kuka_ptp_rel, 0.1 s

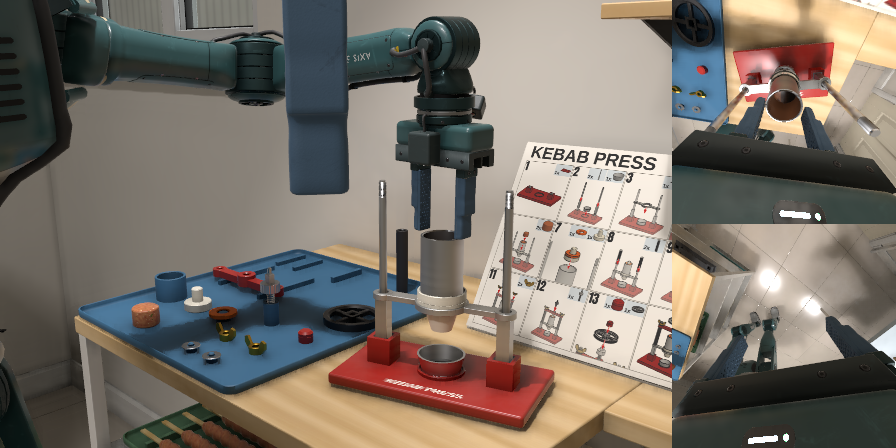R joints -19 122 33 112 -58 88 -145, 378 -325 383, 0 0 -100, 0 -100 0, 110. L joints 78 39 -75 85 -100 97 85, 526 216 209, 0 0 -100, 65 -76 -1, 52. Torso joints 477. Base. Camera 376 -652 425, 3 97 -24, 100 -3 -2

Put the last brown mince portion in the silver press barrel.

L: PTP_REL {A1 0.32, A2 0.02, A3 0.15, A4 0.06, A5 0.22, A6 0.37, A7 0.05}
